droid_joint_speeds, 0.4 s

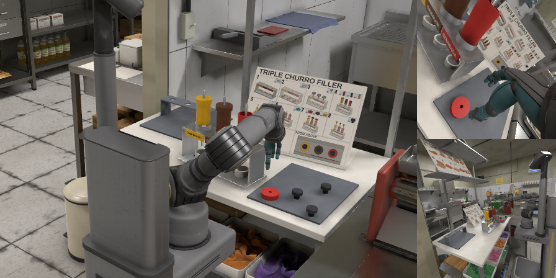R joints -59 -49 -63 131 -45 43 3, 394 -72 130, 0 0 -100, 97 25 0, 67, tips 13 0 104, 21 79 106, 5 79 105. Torso joints 502. Base. Camera -981 -808 890, 74 53 -41, 59 -81 3

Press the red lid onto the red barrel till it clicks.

[-0.13, 0.11, -0.44, 0.16, -0.17, -0.41, -0.05, 0.18, 0.000, 0.000, 0.000, 0.000, 0.000, 0.000, 0.000, 0.000, 0.000, 0.000, 0.000, 0.000, 0.000]
